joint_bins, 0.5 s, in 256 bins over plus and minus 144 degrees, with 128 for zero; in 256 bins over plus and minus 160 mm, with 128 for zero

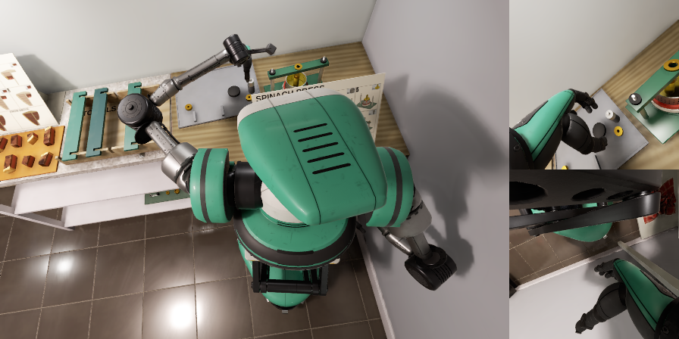R joints -41 34 -21 141 1 -110 1, 37 -255 726, -67 -58 -45, 40 23 -89, 96, tips 15 -12 123, 21 106 124, 4 106 125, -13 107 122, -28 104 102. L joints 105 52 -85 113 64 -82 65, 538 158 1038, 1 0 -100, -100 -8 -1, 57, tips 15 -11 124, 24 -84 126, 6 -83 125, -10 -41 66, -21 -39 59. Torso joints 235. Base. Camera -177 43 1778, 39 9 -91, 4 -100 -8

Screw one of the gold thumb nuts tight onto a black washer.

128 128 128 128 128 128 128 255 128 128 128 128 128 128 128 128 128 128 128 128 128 128 128 124 145 126 132 127 137 119 104 128 124 128 128 133 128 128 132 128 127 128 128 128 128 128 127 128 128 128
